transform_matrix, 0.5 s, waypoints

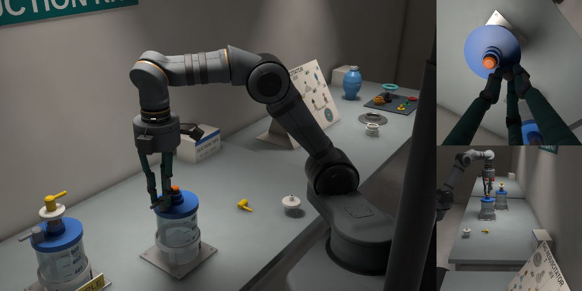R 479 172 195, 0 1 -100, -99 13 0, 22. Camera -172 782 740, 56 -71 -42, -79 -61 -2
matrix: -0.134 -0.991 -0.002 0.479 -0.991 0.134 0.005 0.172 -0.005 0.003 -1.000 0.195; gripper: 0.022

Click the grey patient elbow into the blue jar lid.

matrix: -0.134 -0.991 -0.009 0.479 -0.991 0.134 0.001 0.173 0.001 0.009 -1.000 0.182; gripper: 0.000
